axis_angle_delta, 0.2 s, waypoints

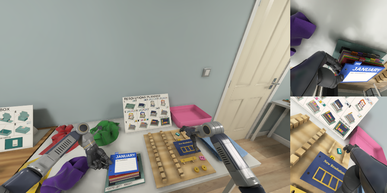R 522 -397 75, 0 0 -100, 100 0 0, 96, tips 15 -36 106, 21 130 107, 4 130 108, -12 131 105, -30 123 86. L 476 96 81, -57 -79 -22, 1 -28 96, 1, tips 15 -38 124, 24 -54 125, 7 -55 126, -10 -43 56, -22 -42 51. Base. Head -12 24. Camera 124 -20 615, 89 -19 -41, -21 -98 0

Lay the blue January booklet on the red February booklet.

right position: 0.0 0.0 0.0; thumb: 0.0 0.0 0.0; index: 0.0 0.0 0.0; middle: 0.0 0.0 0.0; ring: 0.0 0.0 0.0; little: -0.1 0.2 -0.3
left position: 0.9 1.4 0.2; rotation: 0.35 -0.75 0.56 0.2; gripper: 0.6; thumb: 0.0 0.2 0.0; index: 0.0 -0.3 0.0; middle: 0.0 -0.3 0.0; ring: 0.0 0.0 0.0; little: 0.1 0.1 0.1
head: 0.0 -0.1
